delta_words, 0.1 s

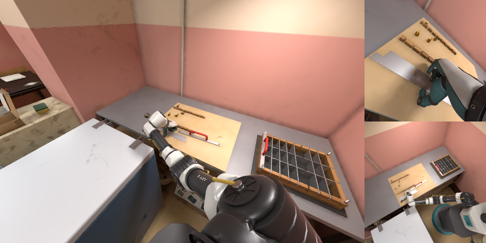R -78 623 632, 0 100 0, 50 0 87, 31, tips 16 15 107, 16 78 108, 6 43 74, -10 40 66, -21 39 60. Base. Head -45 38. Camera 630, 1 64 77, 100 -2 0

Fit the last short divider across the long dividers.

R down 2 tipaway 0 close 4t500503499i500495500m500500500r500500500l500500500 B500500500
